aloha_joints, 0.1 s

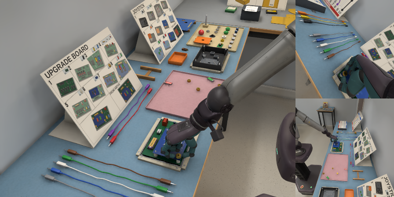R joints -53 18 -21 119 -2 9 13, 444 254 29, -1 -1 -100, 92 40 -1, 10, tips 18 29 106, 17 65 108, 6 43 74, -10 40 66, -22 40 59. Torso joints 596. Base. Camera 276 859 693, 33 -75 -57, -92 -39 -3
[-0.926, 0.312, -0.373, 2.071, -0.043, 0.150, 0.232, 0.11, 0.018, 0.029, 0.106, 0.017, 0.065, 0.108, 0.006, 0.043, 0.074, -0.010, 0.040, 0.066, -0.022, 0.040, 0.059, 0.596, 0.000, 0.000, 0.000]

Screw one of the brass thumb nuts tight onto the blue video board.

[-0.454, 0.297, 0.085, 2.063, 0.156, 0.148, -0.223, 0.10, 0.018, 0.029, 0.107, 0.017, 0.065, 0.108, 0.006, 0.043, 0.074, -0.010, 0.040, 0.066, -0.021, 0.039, 0.059, 0.596, 0.000, 0.000, 0.000]
